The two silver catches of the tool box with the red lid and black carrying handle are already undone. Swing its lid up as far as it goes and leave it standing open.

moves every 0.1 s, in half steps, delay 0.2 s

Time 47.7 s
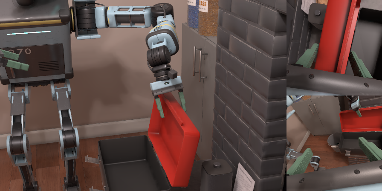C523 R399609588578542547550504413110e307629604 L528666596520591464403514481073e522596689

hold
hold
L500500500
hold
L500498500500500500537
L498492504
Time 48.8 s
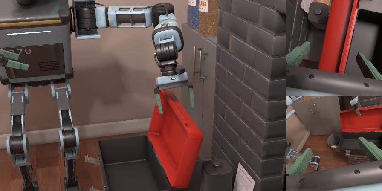C523 R399609588578542547550504413110e307629604 L529661599514592462402507481110e523596695

L462438533494496492500
L455442533489496486500
L448450534487494482500
L444458532486494481500
L444470529488496484500
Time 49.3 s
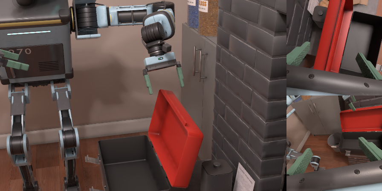C523 R399609588578542547550504414110e307629604 L520645608522588458403514478110e524596706

L448480524492498489500
L460490517495498494500
L476496511
L488500504
hold
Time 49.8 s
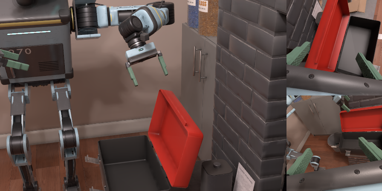C523 R399609588578542547550504414110e307629604 L507639615534581451406523473110e524596710

hold
hold
hold
hold
hold
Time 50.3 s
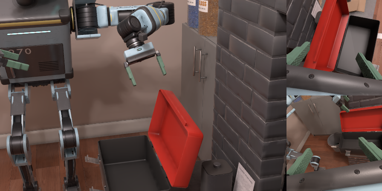C523 R399609588578542547550504413110e307629604 L506639615533581452406522473110e524596710

hold
hold
hold
hold
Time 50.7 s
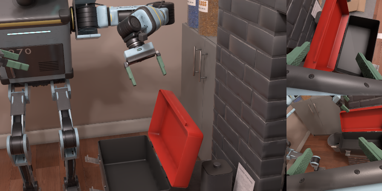C523 R399609588578542547550504413110e307629604 L506639615533581452406522473110e524596710

hold
hold
hold
hold
hold
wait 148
done
